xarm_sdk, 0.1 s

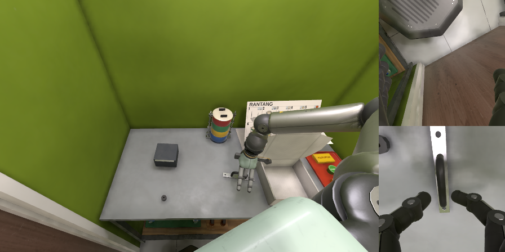R 361 -425 898, 0 0 -100, -83 56 0, 24, tips 0 -23 144, 23 102 130, 0 19 146, -23 101 130. L 163 196 815, -22 0 -98, -56 82 12, 126, tips 0 76 145, 23 -74 147, 0 -74 147, -23 -74 147. Base. Head -24 46. Camera 125 -35 1602, 64 -28 -72, -41 -91 0
right.set_servo_cartesian([360.8, -425.4, 898.4, 179.9, 0.0, -123.7])
right.set_gripper_position(164)
right.move_thumb(0.0, -22.8, 144.4)
right.move_index(23.0, 101.9, 129.8)
right.move_middle(0.0, 19.2, 145.7)
right.move_ring(-23.0, 101.5, 130.0)
left.set_servo_cartesian([162.7, 195.8, 815.2, 172.9, -10.4, -144.3])
left.set_gripper_position(850)
left.move_thumb(0.0, 75.7, 144.9)
left.move_index(23.0, -74.0, 146.6)
left.move_middle(0.0, -74.0, 146.5)
left.move_ring(-23.0, -74.0, 146.6)
base.move(0.0, 0.0, 0.0)
head.move(-24.2, 45.8)

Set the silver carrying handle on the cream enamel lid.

right.set_servo_cartesian([360.9, -425.9, 879.3, 180.0, 0.1, -123.7])
right.set_gripper_position(141)
right.move_thumb(0.0, -20.8, 144.4)
right.move_index(23.0, 101.7, 129.0)
right.move_middle(0.0, 16.2, 145.7)
right.move_ring(-23.0, 102.5, 130.0)
left.set_servo_cartesian([162.9, 195.7, 815.3, 172.9, -10.4, -144.3])
base.move(0.2, 0.0, 0.0)
head.move(-24.1, 45.8)
